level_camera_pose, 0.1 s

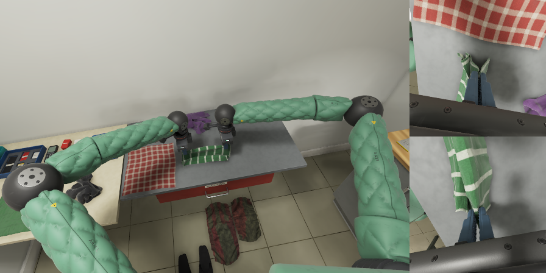R 41 811 638, 1 100 0, -13 0 99, 7. L -157 811 613, 0 100 0, -13 0 99, 3. Base. Camera 1645, -6 75 65, 100 7 0
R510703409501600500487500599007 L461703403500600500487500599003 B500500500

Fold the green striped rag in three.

R511697408501600500488500599005 L461697401500600500487500599000
